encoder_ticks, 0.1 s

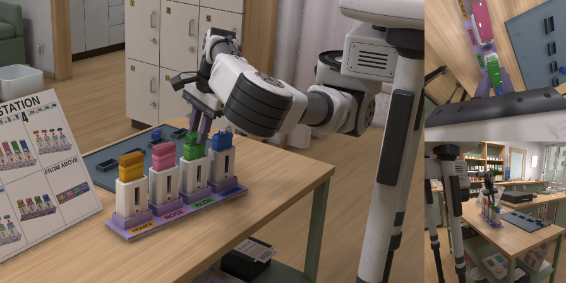R joints -83 104 73 143 -101 -83 -129, 560 39 177, 21 0 -98, 90 -39 19, 22. Torso joints 663. Base. Camera 18 1185 702, 37 -84 -39, -91 -42 5
1100,3230,2877,3676,895,1101,575,22,663,0,0,2048

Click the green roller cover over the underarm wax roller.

1106,3231,2885,3666,896,1099,581,1,663,0,0,2048
